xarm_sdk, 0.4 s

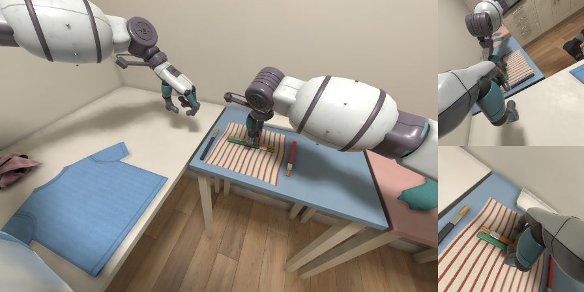R 728 130 9, -23 -2 -97, 97 6 -23, 9, tips 24 37 133, 26 79 135, 9 54 92. L 653 380 110, 0 0 -100, -13 99 0, 16, tips 24 -33 133, 26 -84 135, 9 -54 93. Base. Camera 249 36 441, 65 32 -69, 44 -90 0
right.set_servo_cartesian([728.2, 130.5, 9.1, -166.8, 0.6, 93.6])
right.set_gripper_position(64)
right.move_thumb(24.2, 37.2, 133.1)
right.move_index(26.1, 79.0, 135.0)
right.move_middle(8.7, 54.1, 92.3)
left.set_servo_cartesian([653.4, 379.9, 109.9, 179.8, -0.1, -172.4])
left.set_gripper_position(112)
left.move_thumb(24.2, -32.9, 133.3)
left.move_index(25.5, -83.5, 135.0)
left.move_middle(8.8, -54.5, 93.1)
base.move(0.0, 0.0, 0.0)

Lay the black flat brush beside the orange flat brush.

right.set_servo_cartesian([729.2, 113.5, 48.6, -167.2, 0.2, 97.1])
right.set_gripper_position(114)
right.move_thumb(24.2, 32.2, 133.1)
right.move_index(25.1, 84.0, 135.0)
right.move_middle(8.7, 54.2, 92.3)
left.set_servo_cartesian([657.2, 323.7, 71.8, 179.8, -0.1, -172.4])
left.set_gripper_position(114)
left.move_thumb(23.9, -32.3, 133.4)
left.move_index(25.6, -84.2, 135.0)
left.move_middle(8.3, -54.5, 93.1)
